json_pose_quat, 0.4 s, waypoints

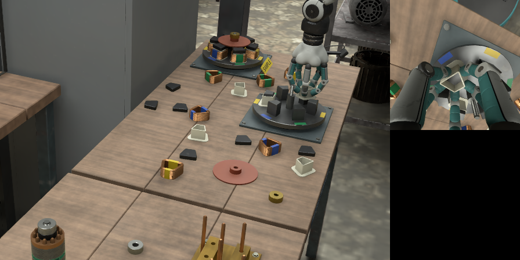R 414 -112 942, -1 -1 -100, 52 85 -2, 31, tips 0 -24 146, 24 -8 146, 14 19 146, -14 19 146, -23 -7 146. Base. Camera 219 1644 1707, 26 -84 -47, -94 -32 6
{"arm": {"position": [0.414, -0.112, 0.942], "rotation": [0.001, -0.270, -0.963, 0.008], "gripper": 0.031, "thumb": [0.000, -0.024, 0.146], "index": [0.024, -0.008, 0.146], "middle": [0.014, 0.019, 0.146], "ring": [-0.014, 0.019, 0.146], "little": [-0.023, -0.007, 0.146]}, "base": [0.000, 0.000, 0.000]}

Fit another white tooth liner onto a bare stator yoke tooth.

{"arm": {"position": [0.414, -0.112, 0.920], "rotation": [0.001, -0.266, -0.964, 0.008], "gripper": 0.017, "thumb": [0.000, -0.017, 0.143], "index": [0.015, -0.008, 0.143], "middle": [0.010, 0.014, 0.144], "ring": [-0.009, 0.012, 0.143], "little": [-0.014, -0.006, 0.143]}}
